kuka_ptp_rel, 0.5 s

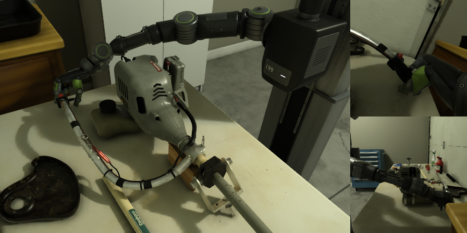R joints 81 45 80 34 -42 -23 -16, 718 -359 53, 39 33 -86, 90 -31 29, 34, tips 16 12 113, 18 74 113, 7 50 71, -12 46 64, -26 44 58. Torso joints 646. Camera 843 511 639, -43 -65 -62, -85 53 3

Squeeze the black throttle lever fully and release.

PTP_REL {A1 0.43, A2 0.69, A3 -0.54, A4 1.22, A5 -0.37, A6 0.46, A7 0.70}
GRIP(0.0)
SET_thumb({thumb_x 5.4, thumb_y 50.0, thumb_z -19.3})
SET_index({index_x 8.5, index_y -42.2, index_z -18.6})
SET_middle({middle_x 0.0, middle_y -0.4, middle_z -4.7})
SET_ring({ring_x 0.0, ring_y 0.0, ring_z -2.9})
SET_little({little_x 0.9, little_y -0.2, little_z -2.4})
